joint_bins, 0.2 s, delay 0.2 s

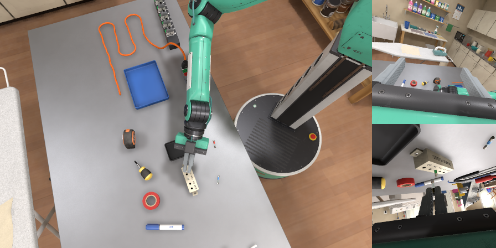R joints 6 50 -31 102 -152 26 -156, 600 -323 898, 78 29 -56, -32 95 5, 5. L joints 63 45 -58 134 41 -34 -130, 509 1 1347, 50 -86 -7, -85 -50 17, 110. Torso joints 793. Camera 698 -255 1702, -28 -19 -94, -53 85 -1

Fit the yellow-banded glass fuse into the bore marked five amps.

128 127 128 128 126 128 128 10 128 128 128 128 128 128 128 255 128
